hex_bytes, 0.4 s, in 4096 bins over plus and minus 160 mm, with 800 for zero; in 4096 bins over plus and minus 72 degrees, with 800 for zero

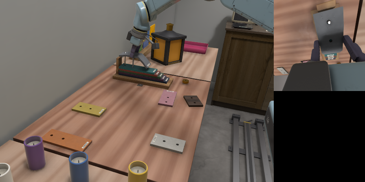R -4 335 1043, -25 96 9, 34 0 94, 56. Base. Camera 459, 2 44 90, 100 -5 0

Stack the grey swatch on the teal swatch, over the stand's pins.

7E2800870800800800480800800800
